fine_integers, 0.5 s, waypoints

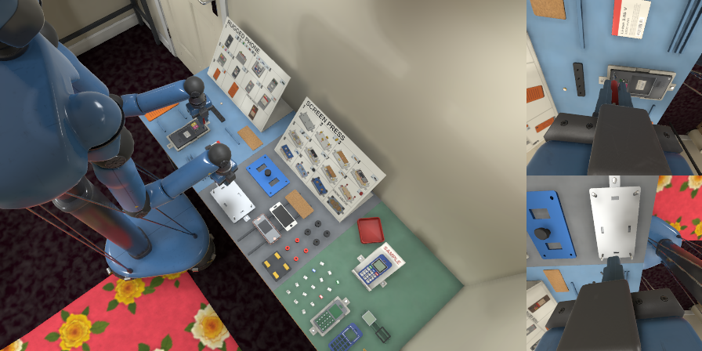R 367 -271 135, 0 0 -100, -99 -15 0, 0. L 463 39 96, 0 0 -100, -100 7 0, 14. Base. Camera 151 -775 1407, 25 31 -92, 79 -62 0
36659,-27098,13546,23815,-20396,1,0,46271,3875,9630,-21424,22972,98,1378,0,0,0

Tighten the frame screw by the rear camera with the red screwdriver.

36709,-27092,13533,23812,-20395,-8,38,46050,3999,9297,-10092,29777,26,48,5,-16,0
